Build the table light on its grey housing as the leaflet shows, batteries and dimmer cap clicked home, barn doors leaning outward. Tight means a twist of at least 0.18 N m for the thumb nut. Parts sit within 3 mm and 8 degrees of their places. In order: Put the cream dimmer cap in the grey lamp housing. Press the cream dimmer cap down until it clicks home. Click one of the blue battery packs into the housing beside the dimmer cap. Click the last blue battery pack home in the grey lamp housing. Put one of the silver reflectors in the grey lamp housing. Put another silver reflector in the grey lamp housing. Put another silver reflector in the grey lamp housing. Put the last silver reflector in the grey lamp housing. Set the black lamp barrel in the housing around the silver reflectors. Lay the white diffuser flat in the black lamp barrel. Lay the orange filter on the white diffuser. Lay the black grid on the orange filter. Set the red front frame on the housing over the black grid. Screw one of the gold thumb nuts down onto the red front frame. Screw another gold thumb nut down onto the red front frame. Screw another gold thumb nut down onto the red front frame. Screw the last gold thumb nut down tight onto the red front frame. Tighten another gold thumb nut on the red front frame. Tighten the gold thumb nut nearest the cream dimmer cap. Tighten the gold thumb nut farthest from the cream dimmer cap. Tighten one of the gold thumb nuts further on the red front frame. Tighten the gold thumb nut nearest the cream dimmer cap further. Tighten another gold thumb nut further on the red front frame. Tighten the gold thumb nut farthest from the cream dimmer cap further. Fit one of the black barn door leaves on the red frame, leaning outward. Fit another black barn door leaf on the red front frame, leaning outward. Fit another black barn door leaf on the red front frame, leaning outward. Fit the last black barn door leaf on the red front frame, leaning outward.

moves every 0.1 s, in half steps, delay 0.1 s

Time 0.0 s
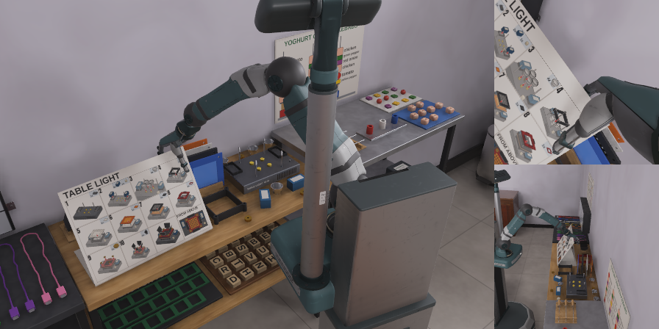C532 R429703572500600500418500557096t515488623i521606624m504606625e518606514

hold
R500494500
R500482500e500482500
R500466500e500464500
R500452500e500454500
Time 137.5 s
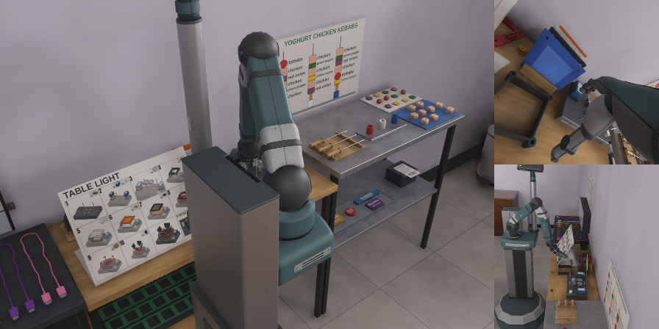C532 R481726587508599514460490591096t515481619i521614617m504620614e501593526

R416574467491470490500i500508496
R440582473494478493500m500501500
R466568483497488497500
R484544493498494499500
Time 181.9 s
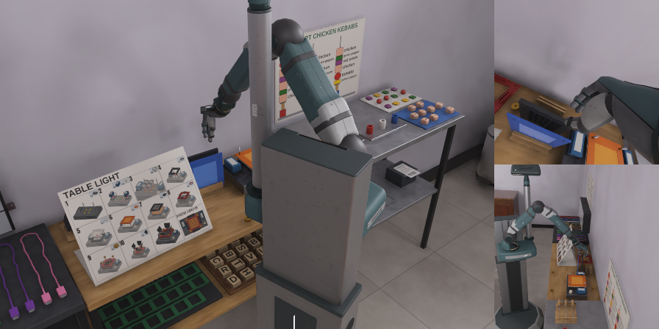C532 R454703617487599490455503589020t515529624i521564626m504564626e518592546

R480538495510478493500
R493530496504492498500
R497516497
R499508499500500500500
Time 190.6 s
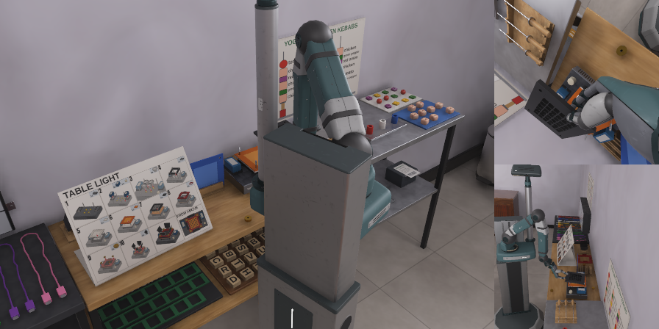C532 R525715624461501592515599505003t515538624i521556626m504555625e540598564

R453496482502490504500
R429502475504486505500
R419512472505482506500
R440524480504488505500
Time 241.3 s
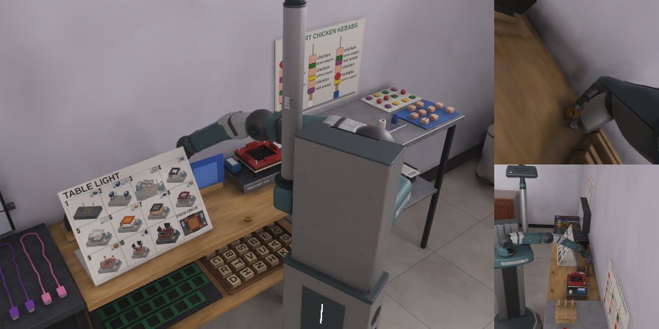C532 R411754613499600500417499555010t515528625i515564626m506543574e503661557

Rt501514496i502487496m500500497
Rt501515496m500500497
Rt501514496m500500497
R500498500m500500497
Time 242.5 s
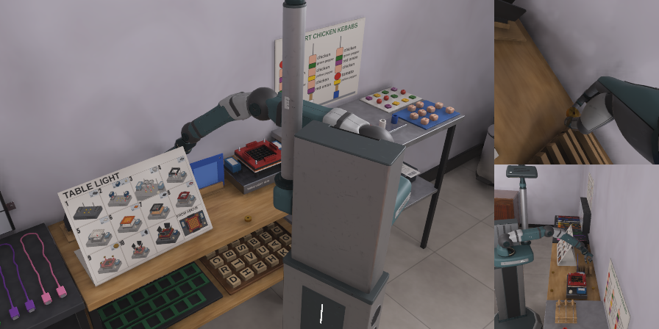C532 R421741616503600498419504558009t515529624i515563625m507544564e506641560

R593442547500514500500
R596442550501514501500
R600444548501516501500
R602446544501516501500
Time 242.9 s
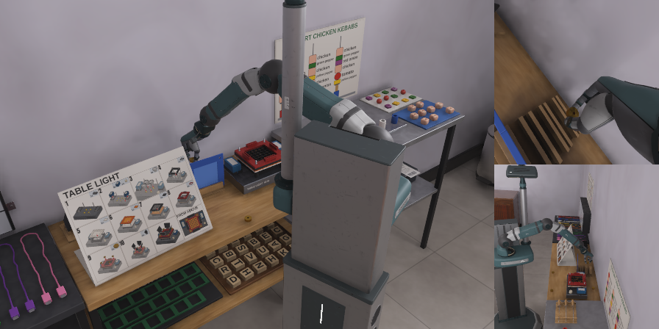C532 R439729625502600498425503566009t515529624i515563625m507545563e515622563

R606454542503516503500
R610464538503518503500
R613474535501518501500
R610482532501518501500
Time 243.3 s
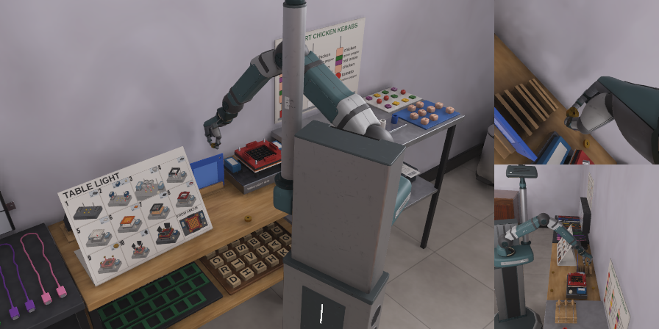C532 R461719633500600500434500575009t515529624i515563625m507545563e527609564

R593500527500516500500
R571518521500512500500
R543526513
R519526507500502500500
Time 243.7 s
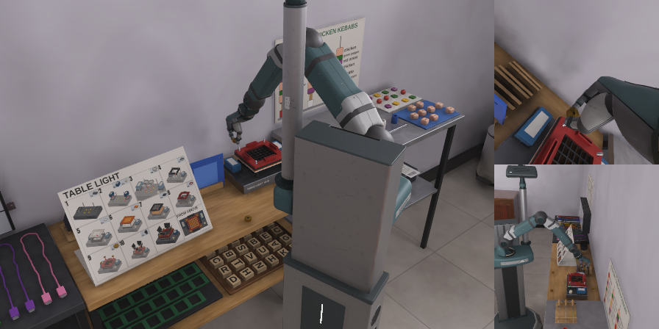C532 R481720639499600500444499583009t515529624i515563625m507545563e536604567

R506516503
R503508503500500500500
hold
hold
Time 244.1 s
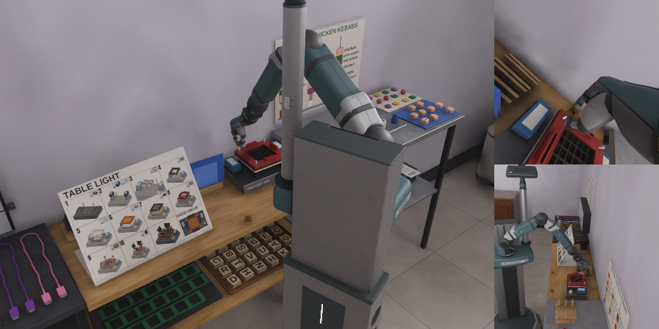C532 R482723640499600500444499583009t515529624i515563625m507545563e535605568

hold
R499510499
R499522499503498500500
R500526500
R500522500500500500500
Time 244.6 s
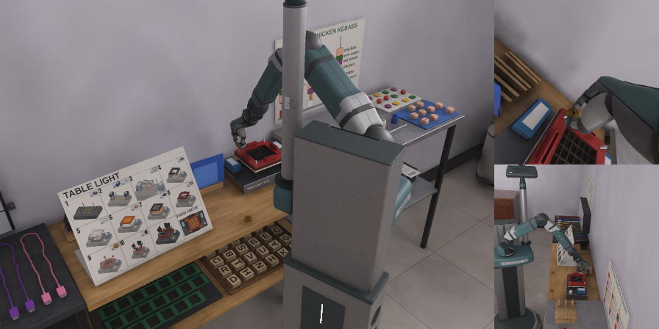C532 R482725640499600501444499583009t515529624i515563625m507545563e535607569

R500512500
R501506499
hold
hold
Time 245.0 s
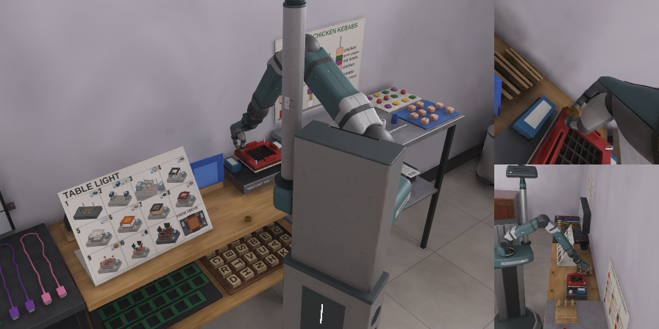C532 R482728640499600501444498583009t516529624i515563625m507545563e534609570

Rt499513497i502486496
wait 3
R501502501t500506498i501493498
Rt500499500i500499500
Rt500498500i500502500
Rt500498500i500502500
hold
hold
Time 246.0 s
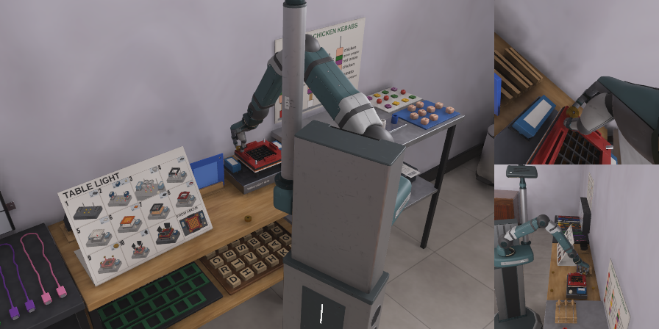C532 R482728640499600501444499583013t516527624i515566626m507545563e534609570

R493498493499498499500t500501500
R477496484493494496500
R478494477491494495500
R494498472i500501500m500500502
R511498486
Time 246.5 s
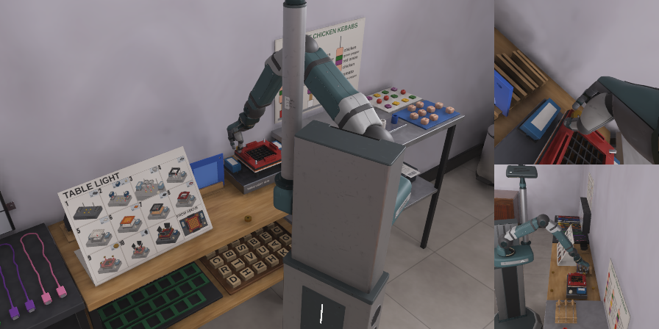C532 R479728637502600498441503581013t516527624i515566626m507545563e532609569

R526498511500504500500m500499507
R535498527500508500500i500499500m500499504
R546502527500510500500t496500500m500500506
R539502534500508500500t491502500i499494499m500500504
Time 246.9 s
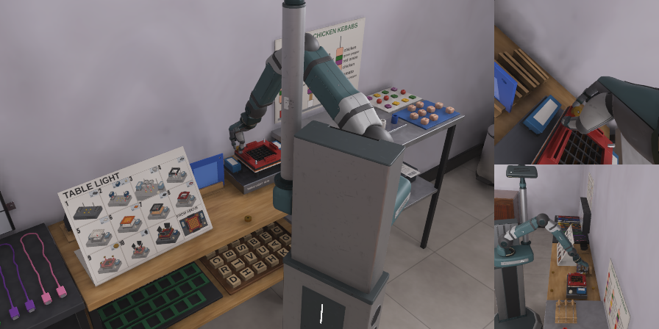C532 R482728637502600497443504582016t523526625i516571627m507544568e534608569

R511502546t483502500i500491498
R485502539501498499500t476503500i501491498
R472502506501494499500t481505499i500497499m500500501
R460498476501490499500t494503499i500501500
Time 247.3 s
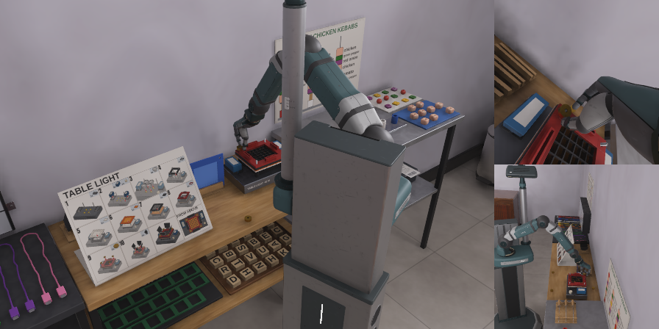C532 R484728645502600497446504584012t513527625i515564625m507544572e535611572

R454496470500490500500t500502499
R465498467501492501500t507504500
R496500461t511509499
R523500470500500500500t508509499
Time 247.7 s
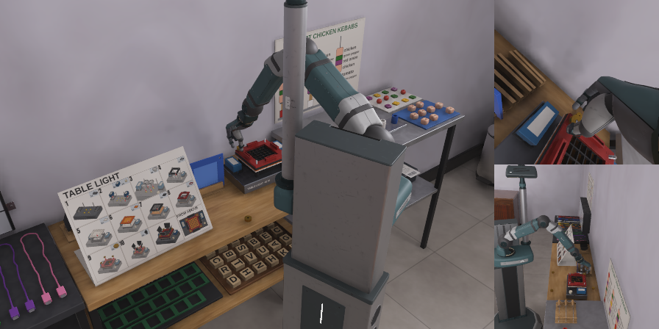C532 R478728639502600497441504581016t508523624i515565625m507544572e532610570

R535498500500506500500t504501500m499500501
R539500523500508500500
R542500526500510500500t500498501
R536502529499508499500m500500501
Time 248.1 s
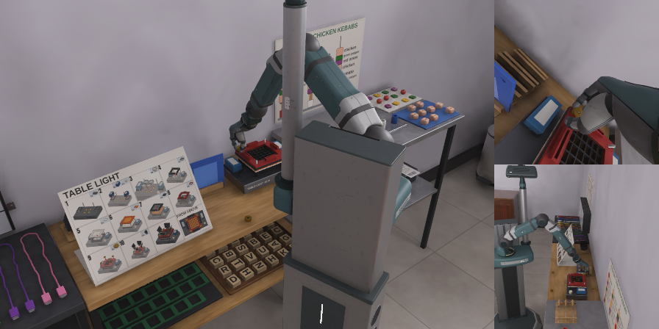C532 R482728637502600498443503582012t515529624i516569626m506544573e534608569

R508500541i499493499
R478500532500500500500i500493499
R465502500500496500500i500498500
R461500477500492500500i500501500
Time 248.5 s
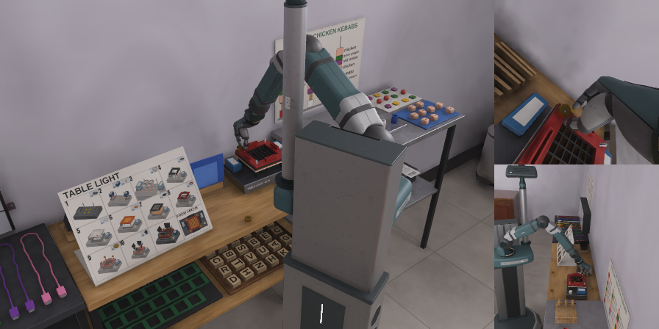C532 R483728644502600497445504584013t512526625i515565625m506543574e534611572

R455498474500492500500t506504499i500501500
R468500473501494501500t508507499
R500500462t506509499
R529500467500500500500t502503500
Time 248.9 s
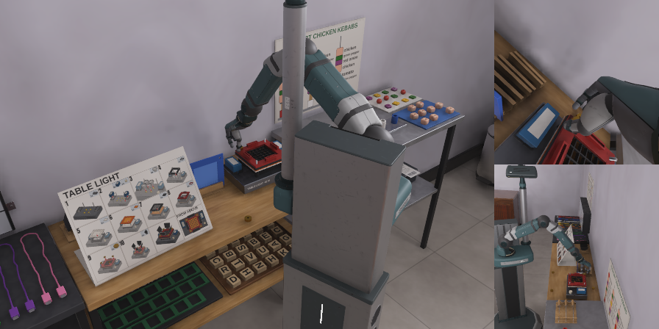C532 R477728638502600497441503581012t516527624i515566625m506544574e532609569

R537498499500504500500t499500500
R536500523500508500500
R540502527499510499500
R539502534499508499500t495500500
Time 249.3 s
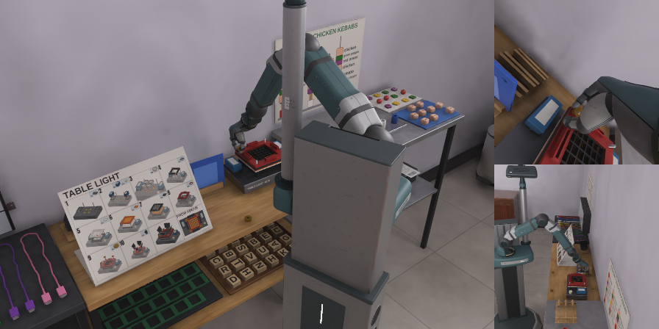C532 R482728637502600498443503582013t520527624i516568626m506544574e534608569

R514502546i499493499
R488500538t484501501i500492499
R472502506500494500500t483504499
R460500476501492501500i500499500
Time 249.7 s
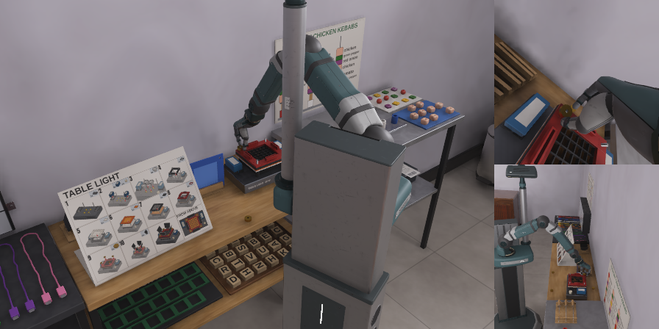C532 R485728644502600496446504584015t518525625i515566625m506544574e535611572

R451498470501490501500t498506498i500501500
R464498469500492500500t505507499
R496500461t507510499
R525500468500500500500t505506500
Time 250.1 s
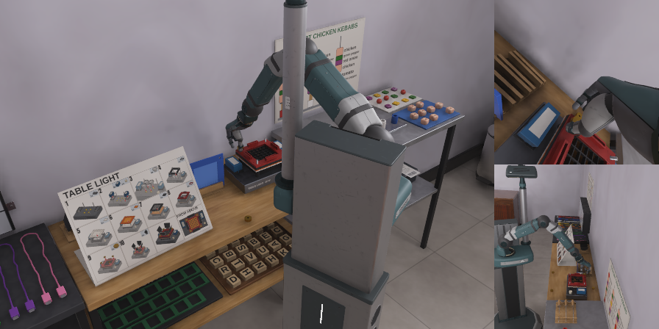C532 R477728638502600497441504581012t510527624i515566625m506544574e532609569

R535498498501504501500t504500501
R539500523500508500500t502498501
R540502527499510499500
R535502533t496499500
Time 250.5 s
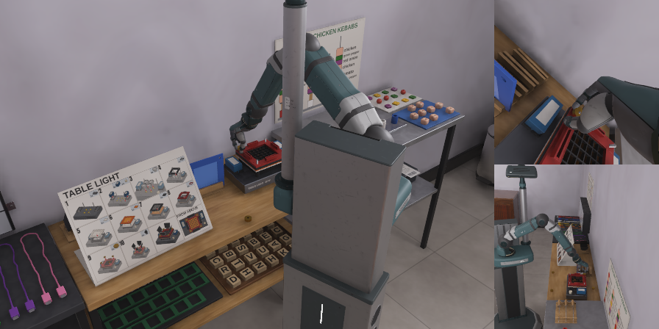C532 R482728637502600498443503582012t519529625i516567626m506544574e534608569

R512502545500504500500t489500500i499494499
R490502537500500500500i500492499
R473502505500494500500t488502499
R460500476501490499500t496503499i500499500
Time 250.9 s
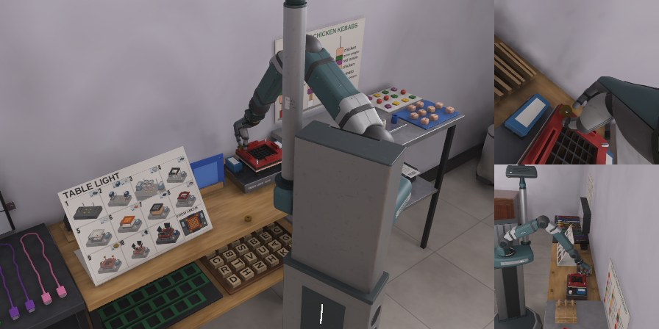C532 R484728644502600496446504584015t514525625i515566625m506544574e535611572

R452498472501490501500t501505499i500501500
R465498470501492501500t507507499
R496500461t507509499
R525500468500500500500t504504499
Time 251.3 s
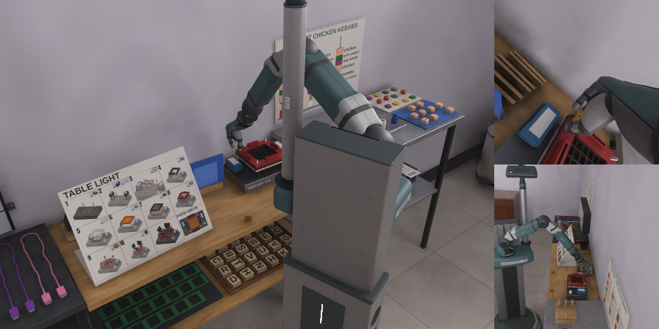C532 R477728639502600498441503581014t511526624i515566625m506544574e532610570

R537498499500506500500t502500500
R539500523499508499500t501498501
R539502526499510499500t500498501
R533502532500508500500t495499501
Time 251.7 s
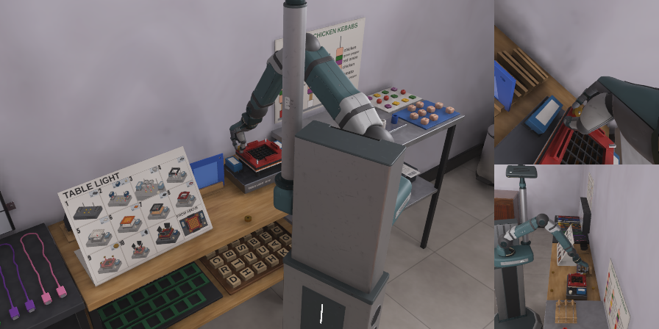C532 R482728637502600498443503582012t519528624i516568626m506544574e534608569

R512502545t489500500i499494499
R490502537i499492499
R472502506500494500500t487503499
R460500476501490499500i500499500
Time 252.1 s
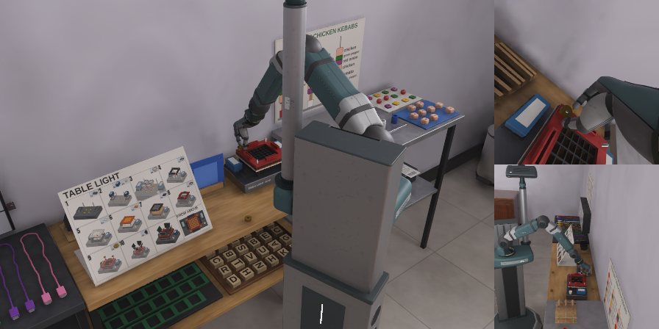C532 R485728644502600497446504584015t516525625i515566625m506544574e535610572

R452498472500490500500t501505499i500501500
R465498470500492500500t506508499
R496500461t506510499
R526500467500500500500t504504500
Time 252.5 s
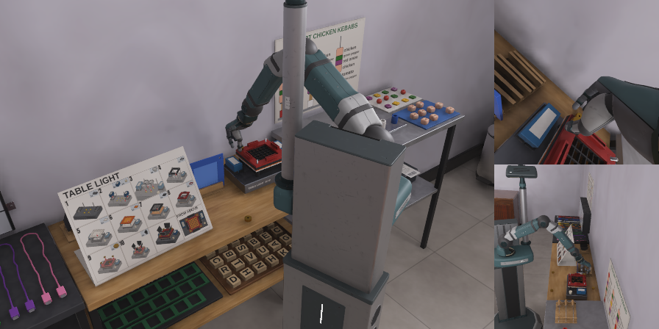C532 R477728639503600497441504581014t511526624i515566625m506544574e532611570

R537498499500506500500t502499500
R539500523500508500500
R540502527500510500500t500498500
R533502532500508500500t496499500
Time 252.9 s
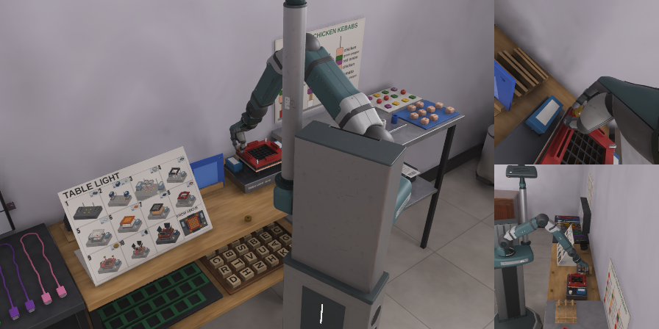C532 R482728637502600497443503582012t519528624i516567626m506544574e534608569

R512502545t489500500i499494499
R497502547t484501500i500492498
R494502530t484504499i500495499
R492500506t496503499i500499500
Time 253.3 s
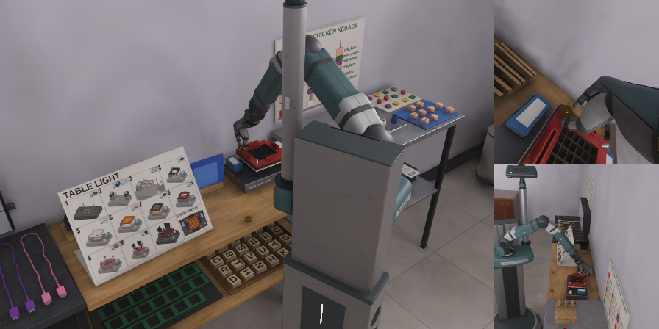C532 R485728646502600497446504584014t514525625i515565625m506544574e535611573

R494498495t499503500
Rt501502500i500501500
R496500493t503502500
R491500483500498500500t504502500
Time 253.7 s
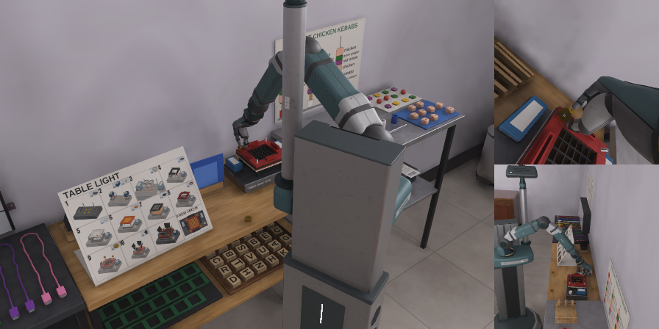C532 R484728646502600497446503584012t510528624i515565625m506544574e535611573

R481500477500496500500t506501500
R464500477500492500500t509501500
R471498475t511504500
R502500469t510508499
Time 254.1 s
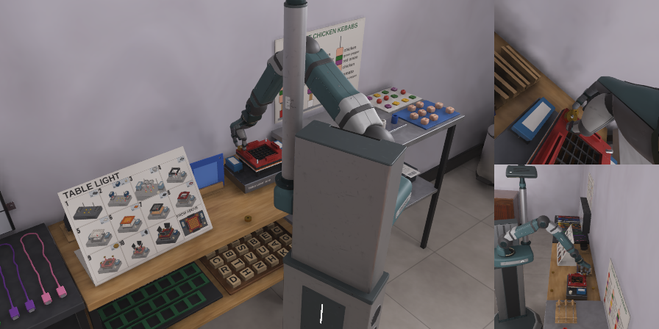C532 R480728641502600497442504582017t513523625i515566625m506544574e533610570

R529500475500502500500t503504500
R534498499500504500500t498500500
R533500518500508500500
R542502523499508499500t495499500
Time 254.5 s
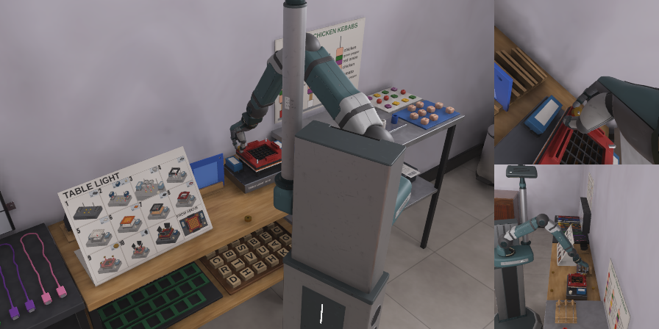C532 R483728637502600498443503582012t520529624i516570626m506544574e534608569

R536502529499506499500t489500500i499493499
R515502539t485499501i500491499
R488500527t486500500i500492499
R469500498500496500500t497500500i500499500
